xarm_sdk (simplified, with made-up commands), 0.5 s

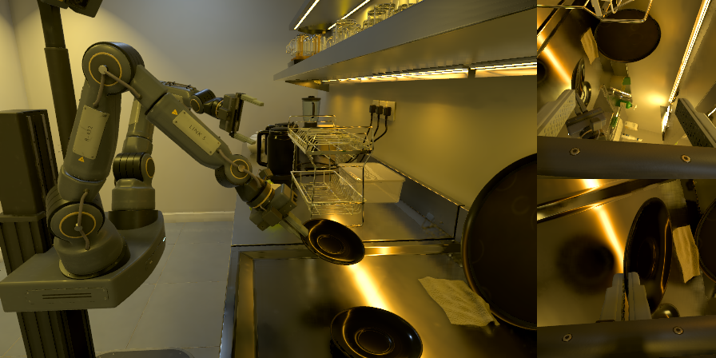R 582 -207 109, 71 5 -71, 69 -30 66, 4. L 480 76 342, 76 -60 -27, 21 -17 96, 110. Camera 463 -937 446, 5 96 -27, 100 -6 -1
right.set_servo_cartesian([581.9, -207.2, 108.5, 136.8, -14.3, 79.5])
right.set_gripper_position(31)
left.set_servo_cartesian([479.6, 76.3, 342.5, 105.5, -0.2, 51.8])
left.set_gripper_position(847)

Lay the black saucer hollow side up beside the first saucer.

right.set_servo_cartesian([604.2, -242.5, 27.8, 127.1, -1.1, 92.4])
right.set_gripper_position(2)
left.set_servo_cartesian([479.9, 76.8, 342.4, 105.5, -0.2, 51.8])
